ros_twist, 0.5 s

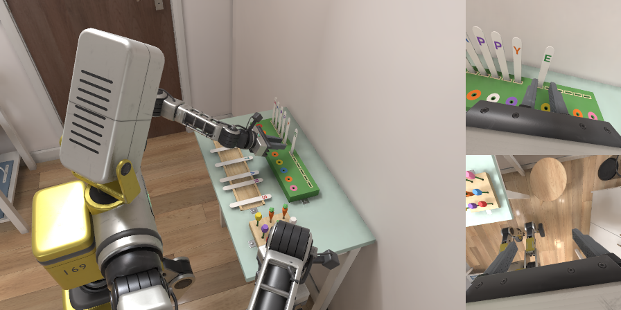R 298 -286 261, 0 0 -100, 0 -100 0, 110. L 597 242 104, 91 -6 -40, -6 -100 1, 23. Base. Camera 114 -502 947, 26 64 -72, 93 -37 1

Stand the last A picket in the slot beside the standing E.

right_twist: {linear: {x: 0.000, y: 0.000, z: 0.000}, angular: {x: 0.00, y: 0.00, z: 0.00}}
right_gripper: {position: 0.110}
left_twist: {linear: {x: -0.106, y: -0.010, z: -0.013}, angular: {x: 0.07, y: 0.94, z: -0.01}}
left_gripper: {position: 0.023}
cmd_vel: {linear: {x: 0.000, y: 0.000}, angular: {z: 0.000}}
